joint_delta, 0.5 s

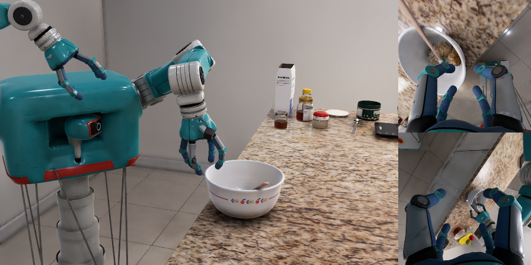R joints 138 61 -89 106 139 -56 31, 363 -10 310, 16 59 -79, 71 49 51, 90, tips 0 -52 123, 51 0 123, 0 52 123, -52 0 123. L joints 117 34 -107 52 -63 93 -19, 594 199 141, 4 21 -98, 60 -79 -15, 49, tips 0 32 123, 32 0 123, 0 -31 123, -32 0 123. Torso joints 378. Camera 1475 -268 536, -85 43 -30, 45 89 0

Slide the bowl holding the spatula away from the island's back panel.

R500500500500500500500501t500500500i500500500m500500500r500500500 L460519491554478442525469t500484500i484500500m500516500r516500500
